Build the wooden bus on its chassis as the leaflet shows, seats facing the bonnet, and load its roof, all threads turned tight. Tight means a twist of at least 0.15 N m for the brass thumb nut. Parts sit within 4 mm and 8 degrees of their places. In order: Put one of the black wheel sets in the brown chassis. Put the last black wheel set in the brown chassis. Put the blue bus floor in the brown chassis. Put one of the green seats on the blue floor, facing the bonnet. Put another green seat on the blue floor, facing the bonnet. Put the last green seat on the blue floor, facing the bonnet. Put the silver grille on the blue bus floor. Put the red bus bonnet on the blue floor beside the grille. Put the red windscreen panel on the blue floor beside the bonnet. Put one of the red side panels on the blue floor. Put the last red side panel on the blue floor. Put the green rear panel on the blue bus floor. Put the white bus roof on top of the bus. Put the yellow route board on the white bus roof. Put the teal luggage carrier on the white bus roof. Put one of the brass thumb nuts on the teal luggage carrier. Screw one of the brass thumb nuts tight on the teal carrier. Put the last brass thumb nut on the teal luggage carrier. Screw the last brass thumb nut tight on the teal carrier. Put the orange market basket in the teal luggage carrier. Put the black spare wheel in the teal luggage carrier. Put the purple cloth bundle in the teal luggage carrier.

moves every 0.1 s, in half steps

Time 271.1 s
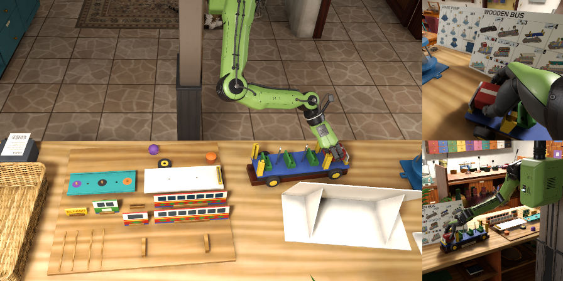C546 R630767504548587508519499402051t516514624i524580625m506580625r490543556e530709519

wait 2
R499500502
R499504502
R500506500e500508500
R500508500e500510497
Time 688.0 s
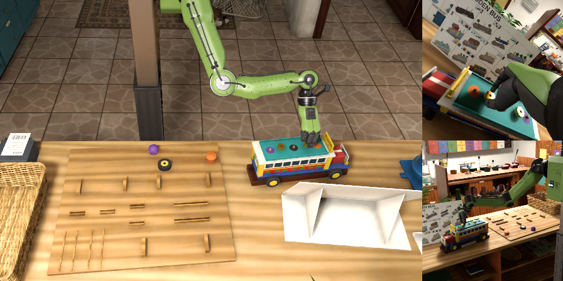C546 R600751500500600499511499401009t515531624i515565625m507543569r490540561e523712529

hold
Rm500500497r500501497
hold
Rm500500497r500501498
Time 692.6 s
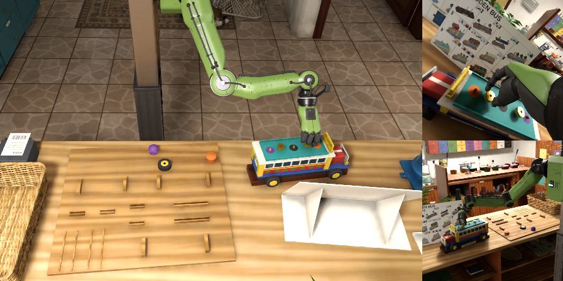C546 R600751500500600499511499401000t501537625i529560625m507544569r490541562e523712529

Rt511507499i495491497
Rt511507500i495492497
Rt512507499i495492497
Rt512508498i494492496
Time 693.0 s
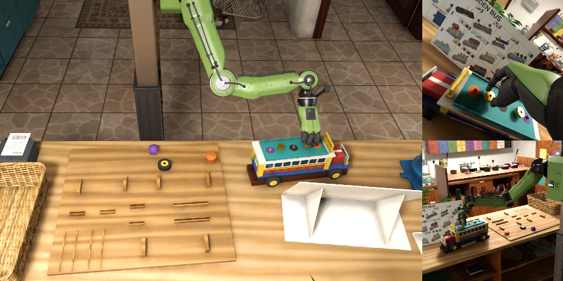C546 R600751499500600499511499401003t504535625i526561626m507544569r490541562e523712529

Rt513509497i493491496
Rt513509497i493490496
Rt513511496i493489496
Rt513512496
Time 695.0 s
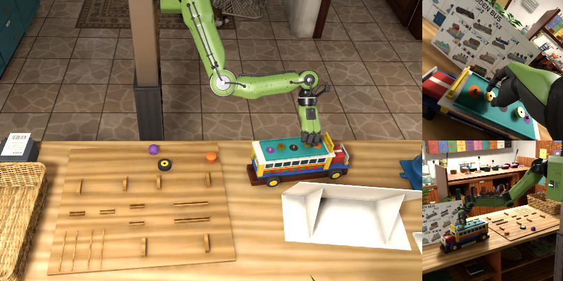C546 R600751500500600499511499401001t502536624i526560625m507544569r490541562e523712529

Rt514508497i493492496
Rt515509497i493491496
R497498500500500500500t515510498i494490497
Rt515511497
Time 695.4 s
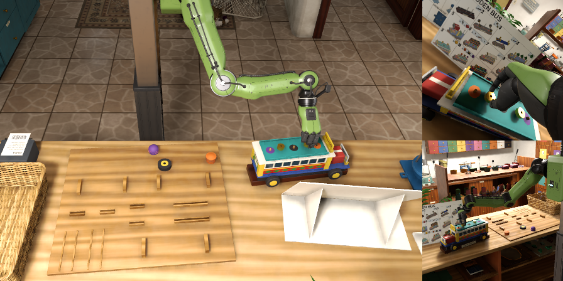C546 R601751499500600499512499401007t505532624i517564625m507544569r490541562e523712529

Rt511511497i499489497
Rt510505499i499495498
Rt510497501i498503500
Rt510494501i498506500
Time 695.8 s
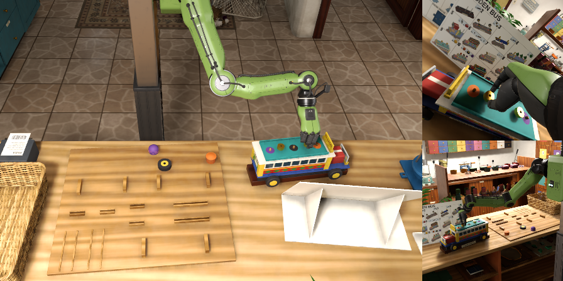C546 R600751499500600499512499401010t512529624i515565625m507544569r490541562e523712529

R503498503
Rt502497500
Rt499499500i501501500
hold
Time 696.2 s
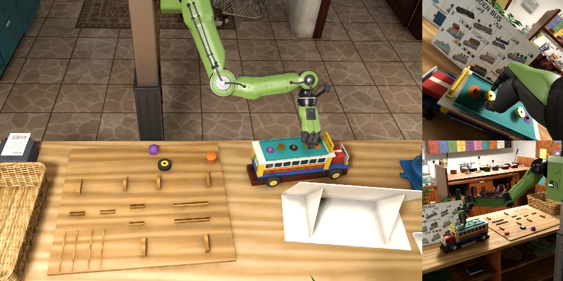C546 R600751499500600499511499401017t516526625i515570625m507544569r490541562e523712529

Rt501500500i500499500
Rt500499500m500499504r500499502
Ri500499500r500499504
hold
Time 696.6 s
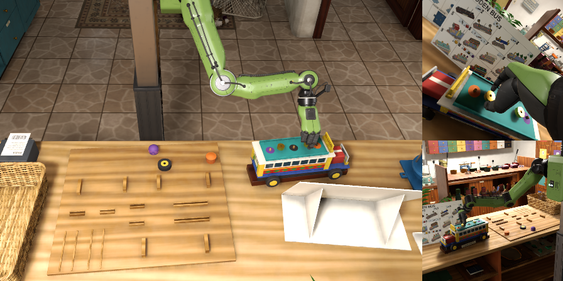C546 R600751500500600499511499401017t516525625i515570626m507543573r490540565e523712529

R500494500m499500502e500494500
R500482500e500482500
R500474500e500476500
R499482502e500482500
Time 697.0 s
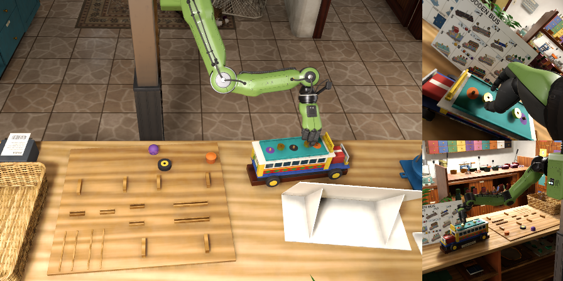C546 R600748499500600499511499401017t516525625i515569626m506543574r490540566e523709529

hold
R500500500
hold
hold
hold
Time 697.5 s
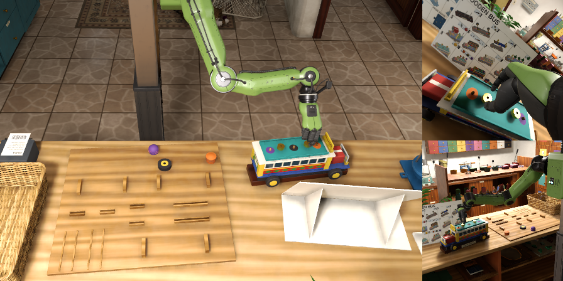C546 R600747499500600499511499401017t516525625i515569626m506543574r490540566e523708529

Rt499499500i500501500m500500501
Rt499491501i500510501m500500510
Rt499480502i501520502m499514535
Rt500470499i505528500m498544547
Rt501475498i506521499m499558538
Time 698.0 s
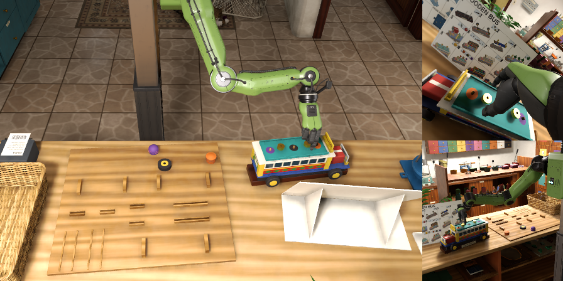C546 R600747499500600499511499401052t515506626i517589627m505556609r490540566e523708529

Rt501483497i506513498m501550516
Rt500491498i504508498m502523503
Rm502509500
Rm501503500
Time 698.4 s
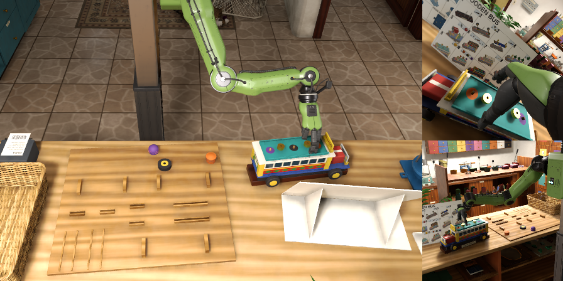C546 R600747499500600499511499401096t515489623i523604625m506604626r490540566e523708529

hold
R500502500500496500500t500508501i500491501m500492499
R500508500499492502500t500511501i500488501m500489499
R502508501499488502500t500514501i500488500m500489500
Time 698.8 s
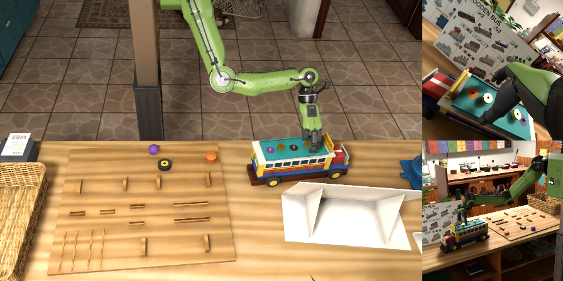C546 R600748499500600498515498401084t515497624i523595626m506597625r490540566e522708529

R500506503496484502500t500512500i500490499m500488500
R500502503496484502500t500512500i500489500m500488500
R499500502496484502500t500513500i500488500m500488500
R502498501496486502500t500512500i500487500m500488500
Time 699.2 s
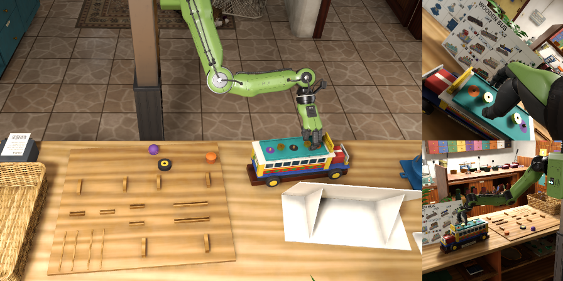C546 R600749500499600495527495404055t515512625i523581625m506583625r490540566e520709528

Rt500511500i500488500m500488500
Rt500508500i500495500m500495500
Rt500502500i500497500m500495500
Rt500502500
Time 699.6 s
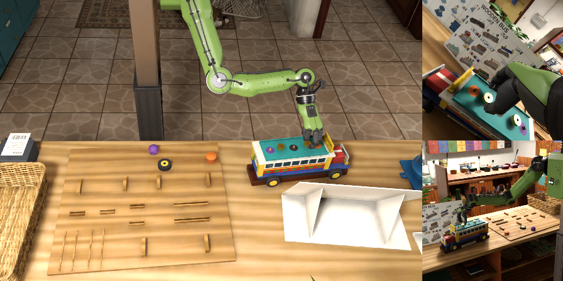C546 R601749500498600494528495404038t515521625i523573625m506573625r490540566e519709528

Rt500502500i500497500r500500499
Rt500502500i500499500r500500499
Rt500504500i500498500m500498500
Rt500501500i500501500m500499500r500500501
Rt500499500r500500501
Rm500501500
Rt500499500
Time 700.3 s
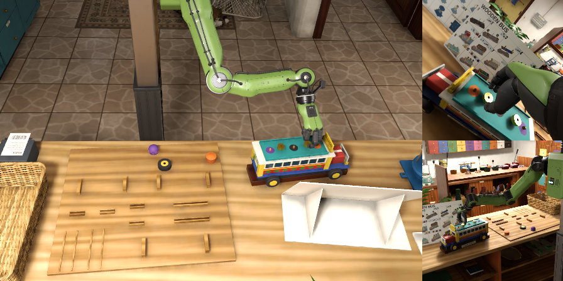C546 R601749500499600494528495404034t515522625i523572625m506571625r490540566e519709528

hold
R500504500
R500514500e498514499
R499524502e498524499
R500522500e498524499
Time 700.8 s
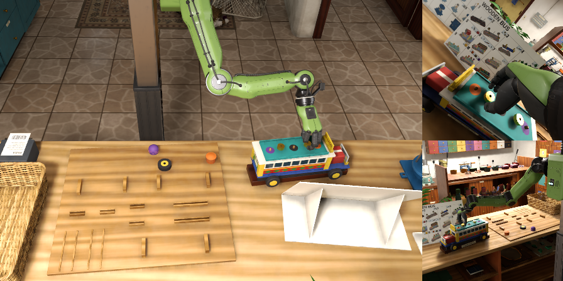C546 R600752500499600495528495404035t515522625i523572625m506571625r490540566e519711528

hold
R500500500
hold
hold
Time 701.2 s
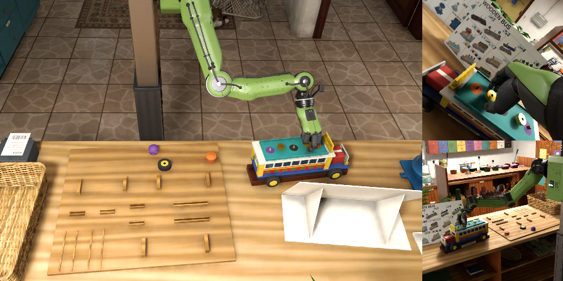C546 R600753500499600494528495404035t515522625i523572625m506571625r490540566e519712528

hold
Rt500506500i500495500m500495500
hold
R500500503t500506500i500495500m500495500
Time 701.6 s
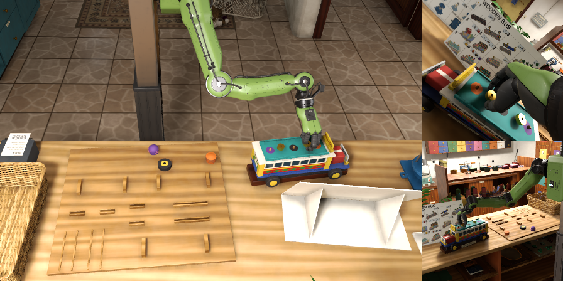C546 R600753499498600494528495404025t515527625i523567625m506567625r490540566e519712528

Rt500505500i500495500m500495500
Rt500505500i500495500m500495500
Rt500502500i500495500m500495500
Rt501507498i500497499m500497499r500500499
R500500500t502519493i499491497m500492496r500500497
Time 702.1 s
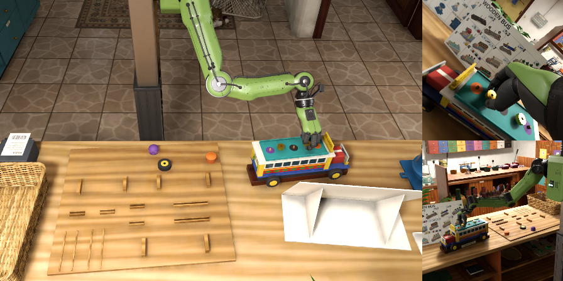C546 R600753500499600495528495404019t515529625i524564626m506563626r490540566e519712528

Rt503531487i498486494m499487493
Rt504532486i498485494m499486493r500500497
R500500500500500497500i498484495m499486494r500500497
Ri497484495
